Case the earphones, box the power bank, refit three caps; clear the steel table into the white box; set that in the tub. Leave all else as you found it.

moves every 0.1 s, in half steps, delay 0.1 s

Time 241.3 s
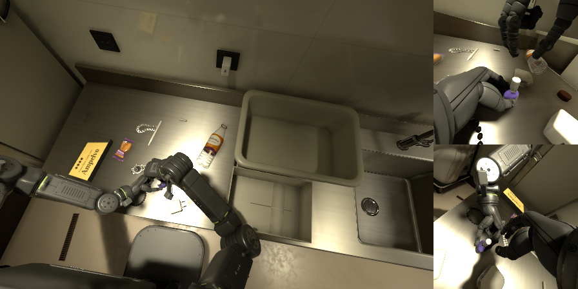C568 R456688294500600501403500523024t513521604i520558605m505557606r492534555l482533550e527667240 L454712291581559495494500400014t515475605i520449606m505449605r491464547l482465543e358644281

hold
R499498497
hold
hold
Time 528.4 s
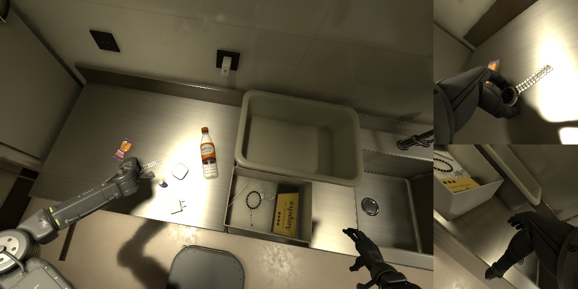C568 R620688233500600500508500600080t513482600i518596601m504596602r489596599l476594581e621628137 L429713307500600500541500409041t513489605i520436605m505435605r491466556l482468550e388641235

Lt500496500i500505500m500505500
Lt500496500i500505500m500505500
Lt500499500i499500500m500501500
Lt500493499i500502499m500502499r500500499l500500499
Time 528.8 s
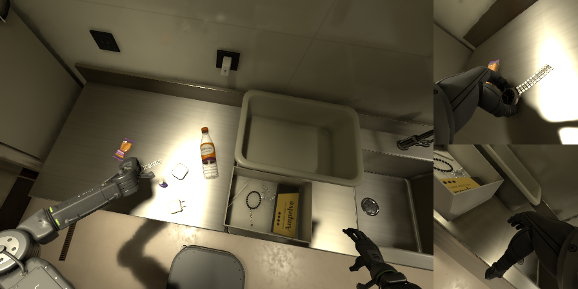C568 R620688233500600500508500600080t513482600i518596601m504596602r489596599l476594581e621628137 L429713307500600500541500409036t513487605i520439605m505439605r491466556l482468550e388641235

Lt501487498i499504499m500504498r500500497l501500498
Lt501484497i499507499m500506498
Li499507499m500507498l501499498
Lt501484497i499509498m500508498r500500498l501500498
Lt501485497r500500498
Lr500500498l500500498
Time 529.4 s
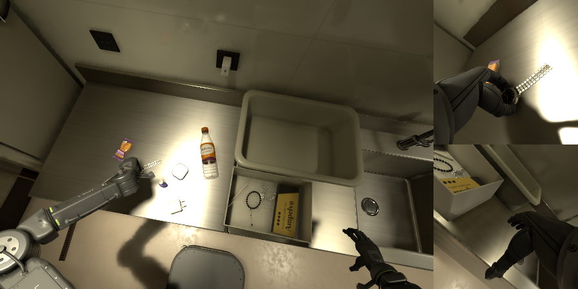C568 R620688233500600500508500600080t513482600i518596601m504596602r489596599l476594581e621628137 L429713307500600500541500409033t513485604i520440605m506439605r491466552l483467547e388641235

Lr500500498l500500498
hold
Lr500500498l500499498
L499480497
L498450499
L498416499r500499499l500499499
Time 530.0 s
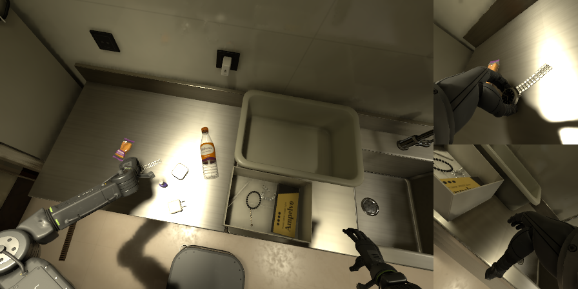C568 R620688233500600500508500600080t513482600i518596601m504596602r489596599l476594581e621628137 L429712307500600500541500409033t513485604i520440605m506440605r492466549l482466544e387640234

L499388497
L508374496500506500500
L519370493500514500500
L538376487500524500500r500499499e498464489
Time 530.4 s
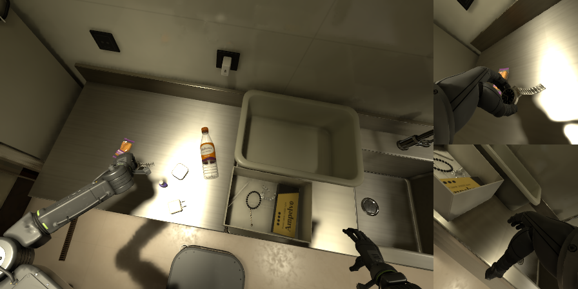C568 R620688233500600500508500600080t513482600i518596601m504596602r489596599l476594581e621628137 L429695307501600500539500408033t513485604i520440605m506440605r492465548l482465543e385637231

L558386481500530500500
L579398475500534500500
L595410472500536500500
L608422468500536500500e532446528
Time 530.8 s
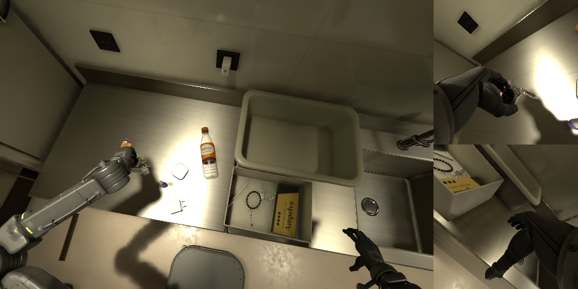C568 R620688233500600500508500600080t513482600i518596601m504596602r489596599l476594581e621628137 L439677304501600500524500403033t513485604i520440605m506440605r492465547l482465543e387631232

L613434467500536500500e538442533
L617442465500534500500e547428531
L620450464498534499500e552432534
L623456464498534499500e558438536
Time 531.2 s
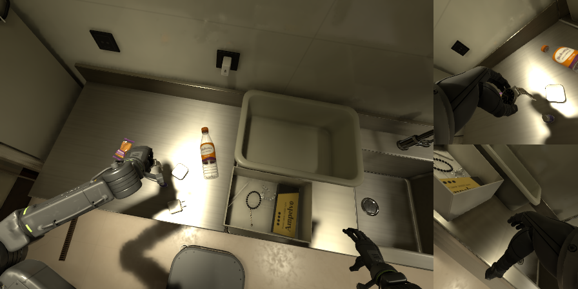C568 R620688233500600500508500600080t513482600i518596601m504596602r489596599l476594581e621628137 L457666300500600500504500400033t513485604i520440605m506440605r492465547l482465543e393621237

L625460463500534500500e563446539
L625466463500536500500e567452540
L625470463501536498500e572458540
L628476463499536497500e576462541
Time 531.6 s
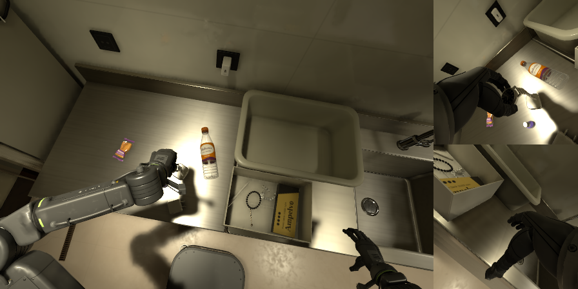C568 R620688233500600500508500600080t513482600i518596601m504596602r489596599l476594581e621628137 L475661295500600500488500401033t513485604i520440605m506440605r492465547l482465543e401614242

L628482463499534497500e581468541
L630486464499534497500e586472540
L628492463499534497500e590478538
L629498461499536497500e593484537
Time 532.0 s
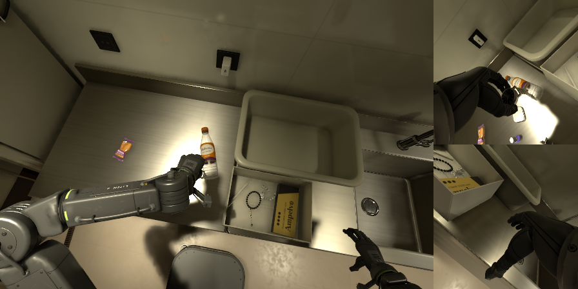C568 R620688233500600500508500600080t513482600i518596601m504596602r489596599l476594581e621628137 L495657289500600500469500405033t513485604i520440605m506440605r492465547l482465543e414608248

L629504461501536498500e597490535
L628512463501536498500e599506539
L627520464501534498500
L626530466499534497500
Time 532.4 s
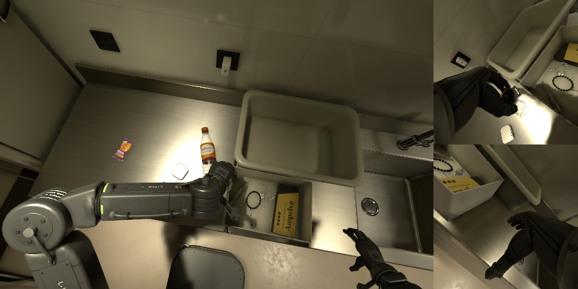C568 R620688233500600500508500600080t513482600i518596601m504596602r489596599l476594581e621628137 L519658283500600500449500414033t513485604i520440605m506440605r492465547l482465543e433606256

L623540466499534497500
L616552466499536497500
L608568468501536498500e593542523
L593586473501536498500e581552523
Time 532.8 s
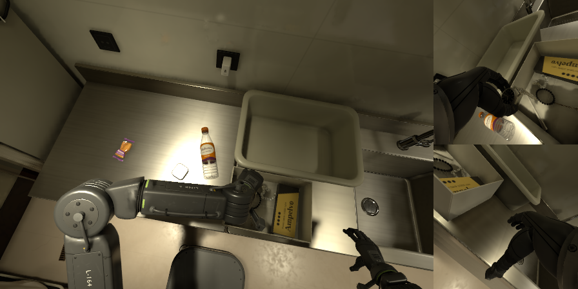C568 R620688233500600500508500600080t513482600i518596601m504596602r489596599l476594581e621628137 L539665278500600500433499426033t513485604i520440605m506440605r492465547l482465543e449611261

L575602478499534497500e569562522
L552612487499530497500e551568522
L528616494499524497500t500484497i500508499m499508498r500499499
L509610504501518498500
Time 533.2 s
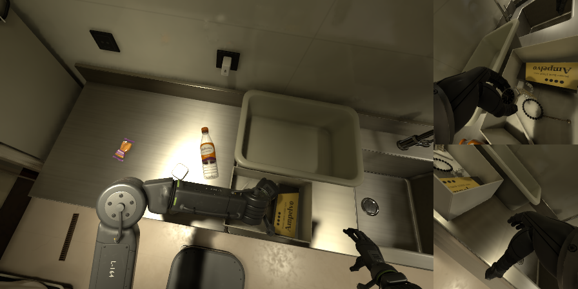C568 R620688233500600500508500600080t513482600i518596601m504596602r489596599l476594581e621628137 L551681274500600499421499439033t513485604i520440605m506440605r492465547l482465543e459621264

L493600514
L483584522
L476570529
L475560531e486534507
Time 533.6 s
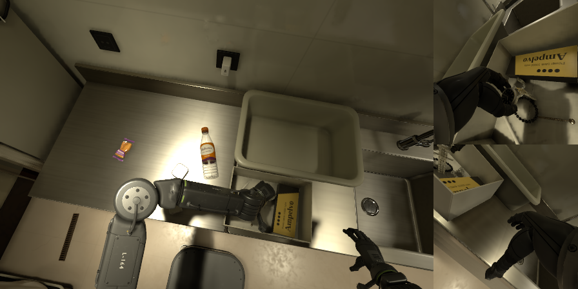C568 R620688233500600500508500600080t513482600i518596601m504596602r489596599l476594581e621628137 L551697277500600499417500444032t512485604i521441606m505440605r492464547l482465543e458630266

L474552536e487530506
L475548534e492526504
L478544529
L485534519
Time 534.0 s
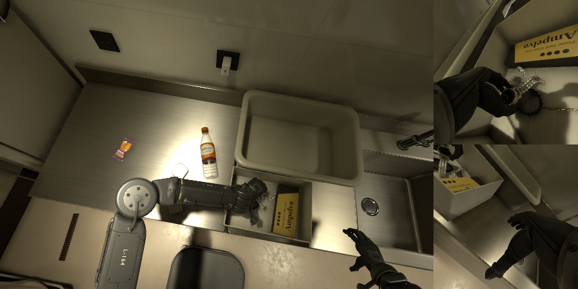C568 R620688233500600500508500600080t513482600i518596601m504596602r489596599l476594581e621628137 L547705282500600500417500444032t512485604i521441606m505440605r492464547l482465543e456635267

L489518509
hold
hold
hold
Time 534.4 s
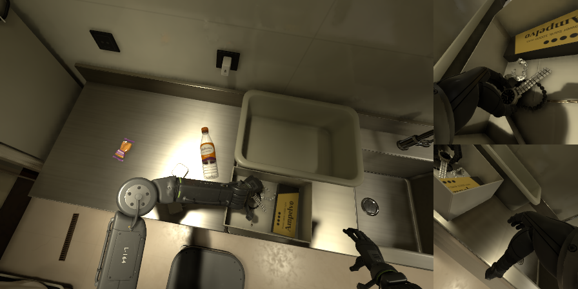C568 R620688233500600500508500600080t513482600i518596601m504596602r489596599l476594581e621628137 L545709284500600500417500444032t512485604i521441606m505440605r492464547l482465543e456636267

L498498499
hold
Lt502484497i498507498
hold
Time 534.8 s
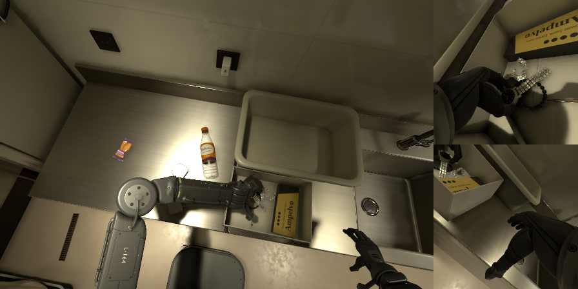C568 R620688233500600500508500600080t513482600i518596601m504596602r489596599l476594581e621628137 L545709284500600500417500444032t512485604i521441606m505440605r492464547l482465543e456636267

hold
L497498498
hold
hold
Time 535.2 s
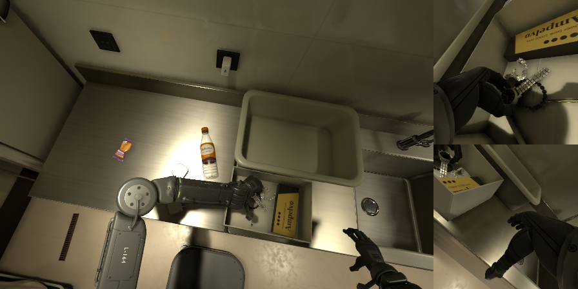C568 R620688233500600500508500600080t513482600i518596601m504596602r489596599l476594581e621628137 L545709284500600500417500444032t512485604i520441605m504440605r492464547l482465543e456636267

hold
Rt500501500
Rt500502501i501498501m500499501r500494502
Rt500504502i501496503m501497502r500465500l501482508
Rt500505503i502494503m501494503r502442478l504453503
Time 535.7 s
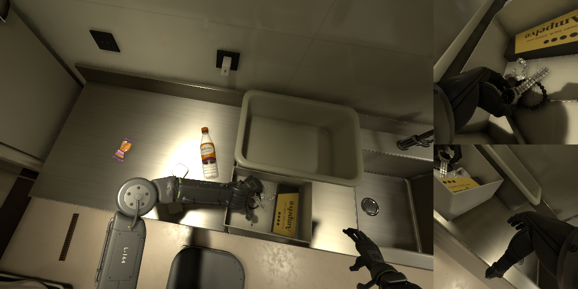C568 R620688233500600500508500600080t513484601i519594602m504596603r489586601l476590584e621628137 L545709284500600500417500444032t513485604i520441605m504440605r492464547l482465543e456636267

Rt500505503m501494503r502447462l506442479
Rr503473459l505459462
Ri500499501l503484468
Rl501498484
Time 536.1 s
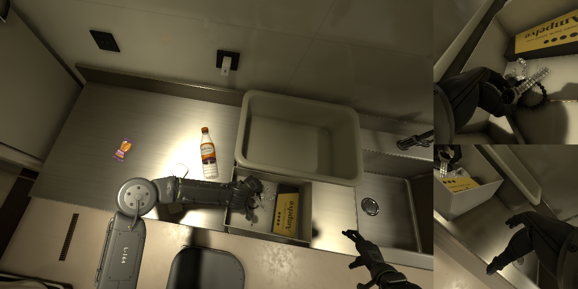C568 R620688233500600500508500600080t513489603i520590604m505590606r491534559l482533556e621628137 L545709284500600500417500444032t513485604i520441605m504440605r492464547l482465543e456636267

Rr500500496
Rr500500498l500501498
Rl500500499
Rl500500499
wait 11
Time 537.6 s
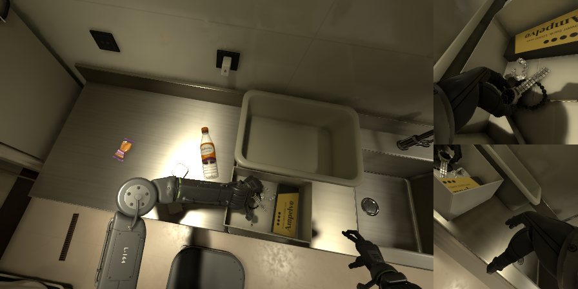C568 R620688233500600500508500600080t513489603i520589604m505590606r492534555l482532550e621628137 L545709284500600500417500444032t513485604i520441605m504440605r492464547l482465543e456636267

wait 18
Lt501485497i498508498m501508497
hold
hold
Lt500488498i499506499m500506498
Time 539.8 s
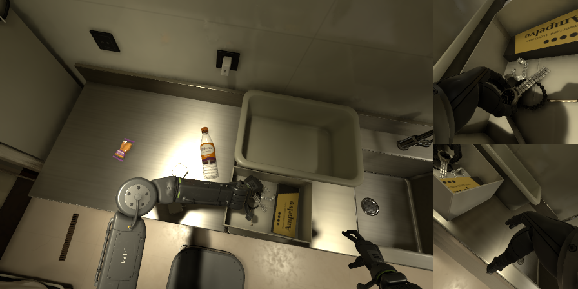C568 R620688233500600500508500600080t513489603i520589604m505590606r492534555l482532550e621628137 L545709284500600500417500444032t513485604i519441605m505440605r492464547l482465543e456636267

Lt500496500i500502500m500502500
Lt500501500i500499500m500499500
Lt500501500i500499500m500499500
Lt500501500i500498500m500498500
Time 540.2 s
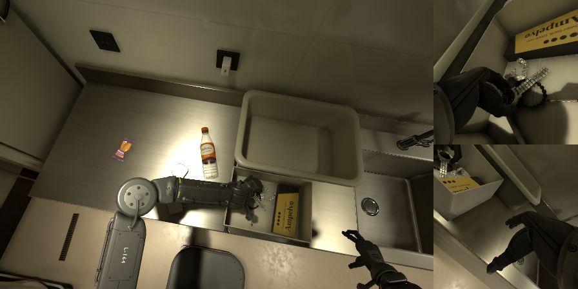C568 R620688233500600500508500600080t513489603i520589604m505590606r492534555l482532550e621628137 L545709284500600500417500444036t512487605i520439605m505439605r492464547l482465543e456636267

Lt500502500i500497500m500498500
Lt500505500i500493500m500493500r500501501l500500501
L498498499t500507500i500491500m500491500l501502502
Lt500504500r500502505l500501504
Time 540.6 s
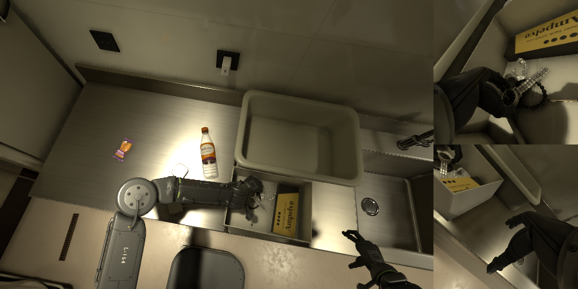C568 R620688233500600500508500600080t513489603i520589604m505590606r492534555l482532550e621628137 L545709284500600500417500444046t512492605i520433605m505432606r492465548l482466544e455636267

Lt500501500r500501504l500501503
hold
Lr500500502l500500501
Ll500500501
Lr500500502
L498496499l501500501
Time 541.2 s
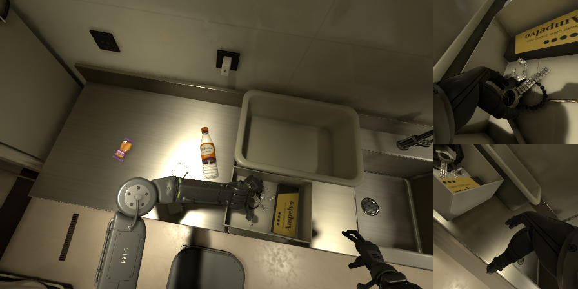C568 R620688233500600500508500600080t513489603i520589604m505590606r492534555l482532550e621628137 L545709284500600500417500444051t512493605i520429605m505429605r492466553l482467548e456636267

Lr500500503l501500503
L498492499r500500502l500500501
L497468498l500500501
L497436498l500500501
L496396499
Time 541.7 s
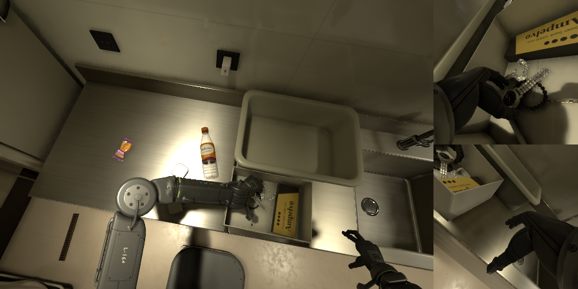C568 R620688233500600500508500600080t513489603i520589604m505590606r492534555l482532550e621628137 L545707284500600500417500444051t512493605i520429605m505429605r492466555l482467549e455635267

L491370499500498500500e480426487
L470362495500494500500e462418482
L443368491500490500500e438422478
L407388489500488500500e408432472
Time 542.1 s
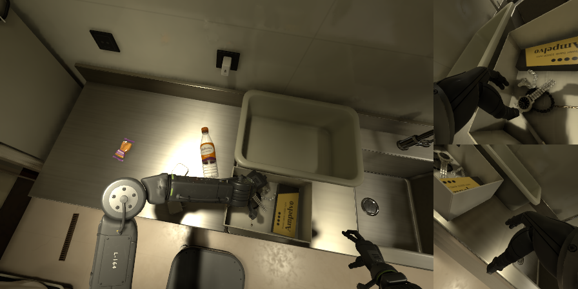C568 R620688233500600500508500600080t513489603i520589604m505590606r492534555l482532550e621628137 L544689285501600500418500443051t512493605i520429605m505429605r492466555l482467550e452625266

L376406488500486500500e381446466
L357426484499486502500e365460458
L345438484499486502500e358476449
L341450483499484502500e353490439
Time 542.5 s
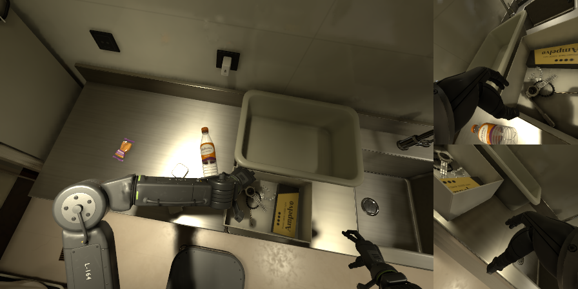C568 R620688233500600500508500600080t513489603i520589604m505590606r492534555l482532550e621628137 L524671283501600500423501436051t512493605i520429605m505429605r492466555l482467550e428614258

L338458484499484502500e352506430
L335466482499484502500e354518420
L335472482499484502500e361530410
L335476482499486502500e369542401
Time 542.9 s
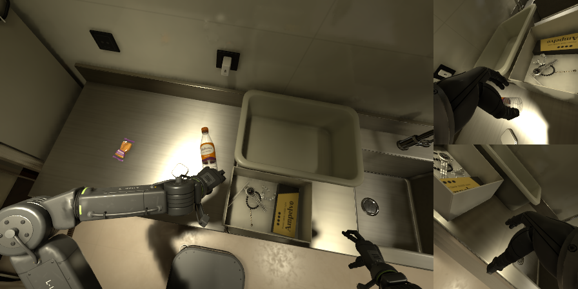C568 R620688233500600500508500600080t513489603i520589604m505590606r492534555l482532550e621628137 L499664280501600501429501430051t512493605i520429605m505429605r492466555l482467550e405616246

L341480483499486502500
L364486484499488502500
L393492487499490502500
L433496492
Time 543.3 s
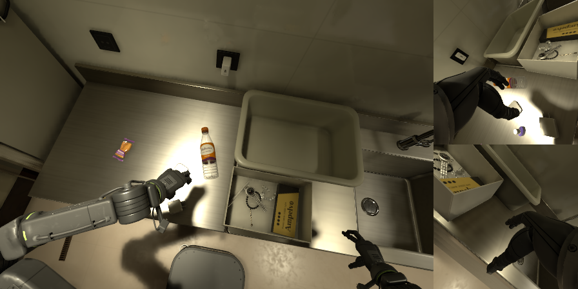C568 R620688233500600500508500600080t513489603i520589604m505590606r492534555l482532550e621628137 L477661278501600501433501425051t512493605i520429605m505429605r492466555l482467550e390622234

hold
L487500498499498502500
hold
hold
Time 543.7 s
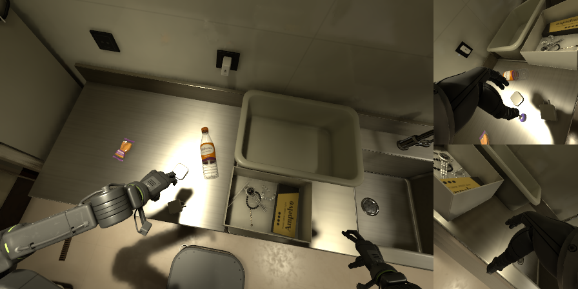C568 R620688233500600500508500600080t513489603i520589604m505590606r492534555l482532550e621628137 L469661277500600500436500424051t512493605i520429605m505429605r492466555l482467550e385627228

hold
hold
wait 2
R497470505t499507501i500495501m500497500
R491440513500496500500t499510501i500490501m500492500
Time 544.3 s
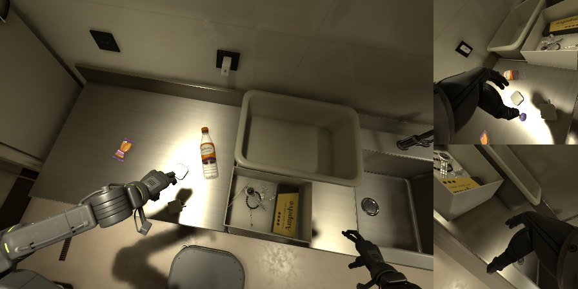C568 R620688233500600500508500600080t513489603i520589604m505590606r492534555l482532550e621628137 L469661277500600500436500423051t512493605i520429605m505429605r492466555l482467550e385627228

R467410528500494500500m500489500
R439398541500490500500t500506500m500490500
R406408551500490500500t500504500i500497500m500496500
R383426557500488500500t500504500i500499500
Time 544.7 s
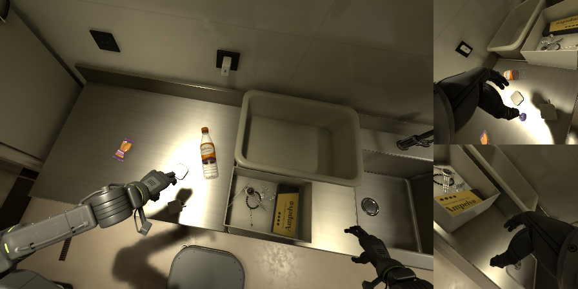C568 R614675238500600500504500600066t512500604i520579605m505578606r492534555l482532550e622629140 L469661277500600500436500423051t512493605i520429605m505429605r492466555l482467550e385627228

R365450559500488500500t500501500i500498500m501499500
R358468559502488501500
R358484555502490501500m500499500
R363494551502490501500e512568666 Le500502500
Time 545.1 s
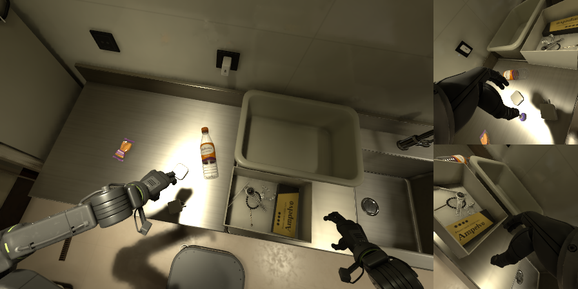C568 R590667249500600499497501600062t512502604i520577605m506577606r492534555l482532550e631641164 L469661277500600500436500423051t512493605i520429605m505429605r492466555l482467550e385627228

R363502548502490501500e497530661 Le500500500
R356508546502490501500e483488656 Le498500499
R349514544501488498500e467462658
R345520541501488498500e453454658
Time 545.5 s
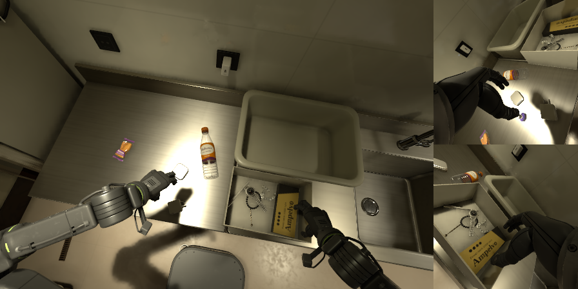C568 R567668257500600500492500600063t512502604i520577605m505577606r492534555l482532550e629643191 L469661277500600500436500423051t512493605i520429605m505429605r492466555l482467550e385627228

R343526538500488500500e437440653
R344530533502488501500e422428643
R343534530502490501500e407410633
R345538527502490501500e388402622
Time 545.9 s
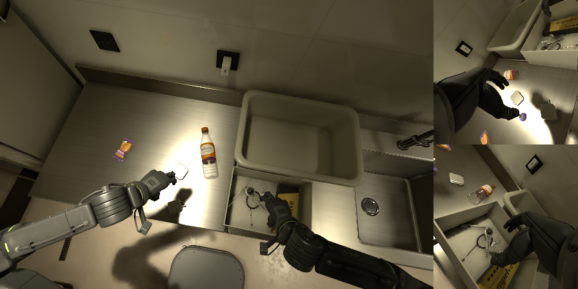C568 R542672263500600500485500599063t512502604i520577605m505577606r492534555l482532550e617632215 L469661277500600500436500423051t512493605i520429605m505429605r492466555l482467550e385626228

R346542523500490500500e372420617
R347544521500490500500e368452609
R346546518501488503500e360488602
R346548515501488503500e360512592
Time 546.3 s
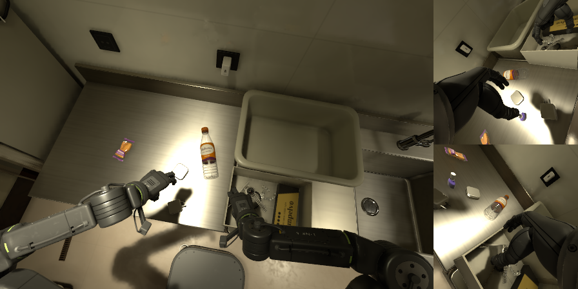C568 R521678267501600500481500598063t512502604i520577605m505577606r492534555l482532550e602623229 L468661277500600500436500423051t512493605i520429605m505429605r492466555l482467550e385627228

R345550513501488503500e358526581
R345554510501490503500e358536569
R349558508499490504500e360546556
R352562505499490504500e361550542
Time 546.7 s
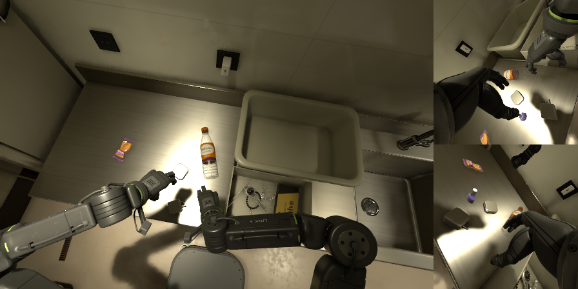C568 R493688270502600500474500597063t512502604i520577605m505577606r492534555l482532550e573626245 L468661277500600500436500423051t512493605i520429605m505429605r492466555l482467550e385627228

R374562503499490504500e384566531
R401560501501492503500e414586522 L502498497
R436546498501494503500e451580513
R466528497
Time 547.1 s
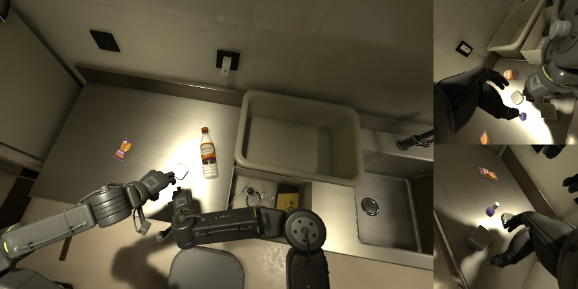C568 R475697270502600500470500595063t512502604i520577605m505577606r492534555l482532550e557637249 L468661277500600500436500423051t512493605i520429605m505429605r492466555l482467550e385626228

hold
hold
hold
hold
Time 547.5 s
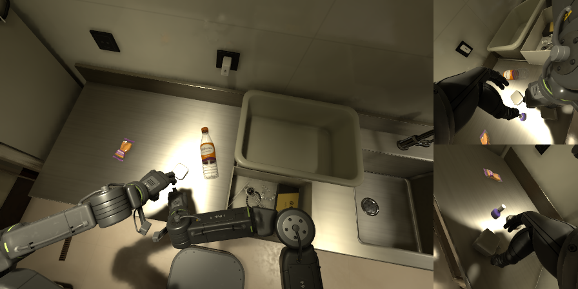C568 R473699270501600500469500595063t512502604i520577605m505577606r492534555l482532550e556640249 L468661277500600500436500423051t512493605i520429605m505429605r492466555l482467550e385627228

R501500498
hold
R504500498
R506500499
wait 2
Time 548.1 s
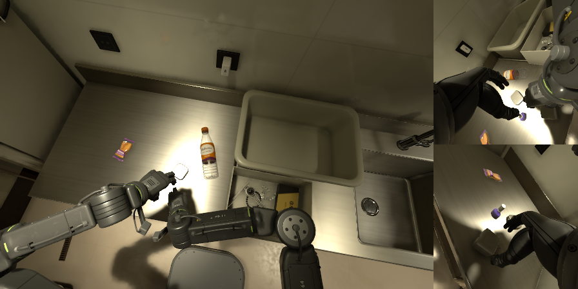C568 R474699270500600500469500595063t512502604i520577605m505577606r492534555l482532550e556640249 L468661277500600500436500423051t512493605i520429605m505429605r492466555l482467550e385627228

hold
R499502497
R489520495e490538501 Le500498500
R477540492e483558501
R477556492e482576498
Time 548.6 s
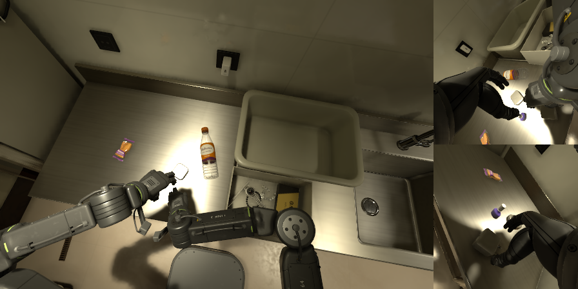C568 R473701270500600500469500595063t512502604i520577605m505577606r492534555l482532550e555644250 L468661277500600500436500423051t512493605i520429605m505429605r492466555l482467550e385626228

R484560494e489576495
R493544496e496556495
hold
hold
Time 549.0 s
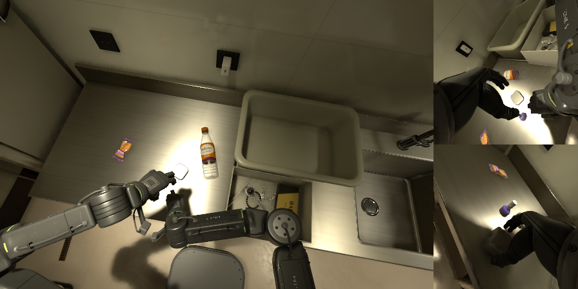C568 R470709270500600500469500595063t512502604i520577605m505577606r492534555l482532550e553653249 L468661277500600500436500423051t512493605i520429605m505429605r492466555l482467550e385626228

hold
R501500498
hold
Rt500504500i500497500m500497500
Rt500506500i500495500m500495500
Rt500506500i500495500
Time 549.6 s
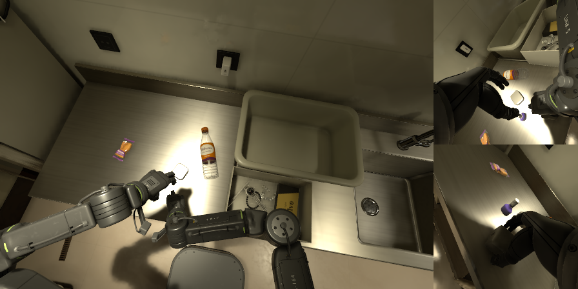C568 R470710270500600500469500595059t512503604i520575605m505576606r492534555l482532550e553654249 L468661277500600500436500423051t512493605i520429605m505429605r492466555l482467550e385626228

Rt500506500i500495500m500495500
Rt500505500i500495500m500495500
Rt500505500i500495500m500495500
Rt500504500i500495500m500495500
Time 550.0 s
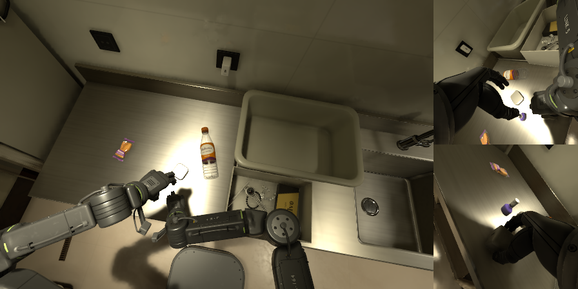C568 R470710270500600500469500595048t513510604i520570605m505570606r492534555l482532550e553654249 L468661277500600500436500423051t512493605i520429605m505429605r492466555l482467550e385626228

Rt500504500i500495500m500495500
Rt500501500i500499500m500499499
Rt501508500i500497500m500497499r500500499
Rt501516498i500494499m500494498r500500497l501500498
Rt501520497i499492499m500492498
Rt501518497m500491498
